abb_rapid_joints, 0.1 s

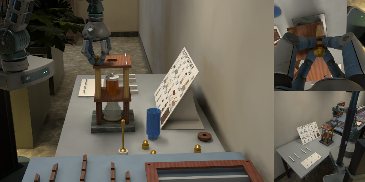R joints 36 -51 15 91 1 75 -145, 568 6 1037, 0 0 -100, -94 34 0, 22, tips 0 -21 156, 22 0 157, 0 21 156, -20 0 157. Torso joints 583. Base. Camera 1479 -1173 1459, -49 80 -35, 85 52 0
MoveAbsJ [35.5,-51.1,14.7,90.6,0.6,74.8,-145.2], vmax, fine, tool0;
g_MoveTo 22.5;
Set_thumb [0.0,-20.9,156.5];
Set_index [21.6,0.0,156.9];
Set_middle [0.0,20.6,156.2];
Set_ring [-19.5,0.0,156.6];
Set_torso [583.3];
Set_base [0.0,0.0,0.0];

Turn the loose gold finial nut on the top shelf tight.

MoveAbsJ [34.1,-49.2,13.8,91.6,0.5,74.7,-118.5], vmax, fine, tool0;
g_MoveTo 6.6;
Set_thumb [0.0,-11.9,152.5];
Set_index [5.5,0.0,148.9];
Set_middle [0.0,6.6,149.2];
Set_ring [-3.5,0.0,148.7];
